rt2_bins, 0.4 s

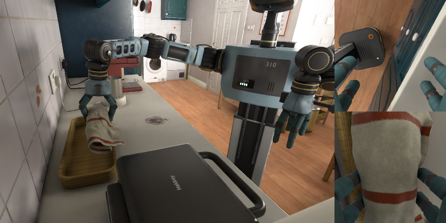R 577 -427 139, 8 -6 -100, -79 61 -10, 62, tips 19 -37 131, 19 41 131, -19 40 131, -19 -36 131. L 348 150 152, 0 0 -100, 97 -24 0, 88, tips 19 52 131, 19 -52 131, -19 -52 131, -19 52 131. Base. Camera 985 122 442, -77 -49 -40, -55 84 3

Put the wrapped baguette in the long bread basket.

0 149 112 103 128 128 128 146 128 128 128 128 128 128 128 128 128 128 128 128 128 128 128 128 128 128 54 128 128 128 128 128 128 128 128 128 128 128 128 128 128 128
